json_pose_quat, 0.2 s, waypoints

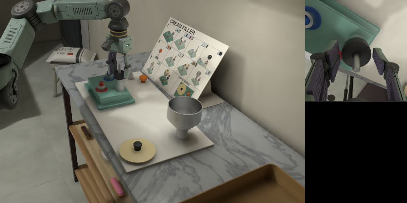R 669 -29 146, 0 0 -100, 27 -96 0, 57. Camera 79 -909 664, 56 64 -53, 77 -64 5
{"arm": {"position": [0.669, -0.029, 0.146], "rotation": [0.000, 0.991, 0.136, 0.002], "gripper": 0.057}}

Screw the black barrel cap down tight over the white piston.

{"arm": {"position": [0.670, -0.029, 0.146], "rotation": [0.001, 0.816, 0.579, 0.001]}}
